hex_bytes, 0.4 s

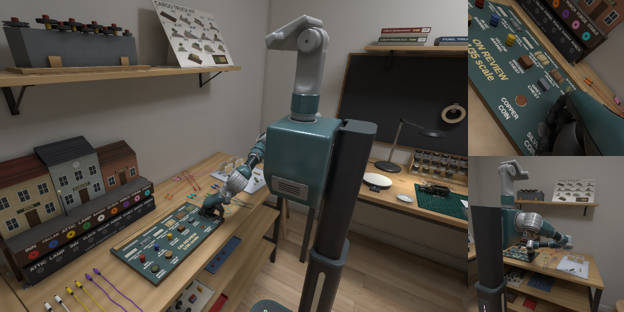R -81 664 811, 0 100 0, -98 0 21, 11, tips 17 28 107, 18 64 108, 6 44 67, -10 41 59, -22 41 54. Base. Camera 680, 1 40 91, 100 -2 0

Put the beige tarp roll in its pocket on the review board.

800800800800800800D418007EF7FF7F38368018007F98458018008218087E6826800800800
